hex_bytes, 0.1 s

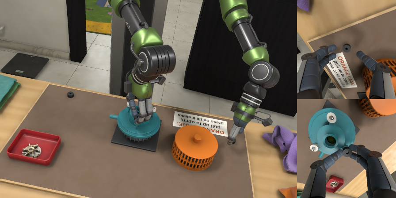R 40 610 623, 6 99 -10, 54 -12 -83, 13, tips 0 -16 145, 12 14 146, -12 14 146. L 379 689 653, 5 99 9, -55 10 -83, 50, tips 0 34 145, 12 -33 147, -12 -33 146. Base. Camera 740, 8 65 75, 99 -12 0

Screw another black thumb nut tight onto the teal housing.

7F87FD7F58037B4AACFFF8008008008008008008008008008008008008008008009A6800800800800800800800800800800800800
